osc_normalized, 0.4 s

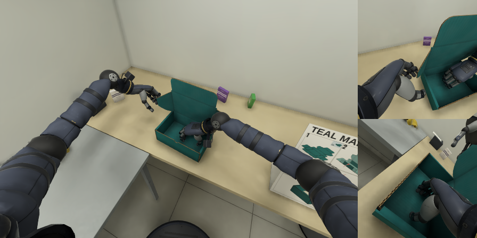R 525 -7 17, 1 1 -100, 30 95 1, 59, tips 11 9 123, 20 83 125, 4 82 125, -13 83 121, -27 85 109. L 619 171 157, -29 -51 -81, -90 43 5, 48, tips 15 -16 125, 21 -80 126, 4 -78 125, -13 -78 122, -27 -80 109. Base. Head 6 49. Camera 123 8 644, 65 7 -75, 10 -99 0

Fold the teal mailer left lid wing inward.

[0.000, 0.000, 0.000, 0.000, 0.000, 0.000, -0.16, 0.000, 0.000, 0.000, 0.000, 0.000, 0.000, 0.000, 0.000, 0.000, 0.000, 0.000, 0.000, 0.000, 0.000, 0.000, -0.178, -0.254, 0.031, 0.000, 0.000, 0.000, 0.04, 0.000, 0.000, 0.000, 0.000, 0.006, 0.000, 0.000, 0.000, 0.000, 0.000, 0.000, 0.000, 0.000, 0.000, 0.000, 0.000, 0.000, 0.000, 0.000, 0.000]
